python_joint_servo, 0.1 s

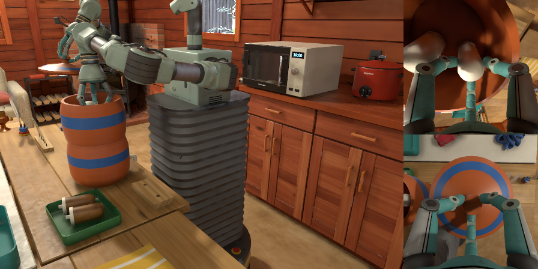R joints 116 58 -71 116 -133 128 -50, 476 -295 428, 54 2 -84, -39 -88 -27, 28, tips 0 -20 145, 21 14 146, -17 11 145. L joints 101 13 -78 92 -138 144 161, 475 42 287, 1 13 -99, -73 67 8, 48, tips 0 32 146, 27 -16 146, -28 -15 146. Torso joints 315. Base. Camera 794 1104 579, -55 -76 -35, -81 59 0
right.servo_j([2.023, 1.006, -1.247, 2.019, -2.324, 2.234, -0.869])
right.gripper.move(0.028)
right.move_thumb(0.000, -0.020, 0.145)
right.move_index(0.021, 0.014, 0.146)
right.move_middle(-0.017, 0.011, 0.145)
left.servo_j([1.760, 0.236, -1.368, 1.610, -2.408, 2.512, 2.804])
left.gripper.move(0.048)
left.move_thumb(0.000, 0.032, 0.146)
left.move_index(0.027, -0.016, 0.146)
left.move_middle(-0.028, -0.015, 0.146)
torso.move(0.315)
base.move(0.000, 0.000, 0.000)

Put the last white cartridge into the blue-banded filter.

right.servo_j([2.027, 1.004, -1.247, 2.019, -2.325, 2.237, -0.869])
right.gripper.move(0.013)
right.move_thumb(0.001, 0.003, 0.132)
right.move_index(-0.021, -0.006, 0.112)
right.move_middle(0.023, -0.008, 0.110)
left.servo_j([1.773, 0.243, -1.299, 1.571, -2.424, 2.573, 2.971])
left.gripper.move(0.045)
left.move_thumb(0.000, 0.030, 0.146)
left.move_middle(-0.026, -0.014, 0.146)
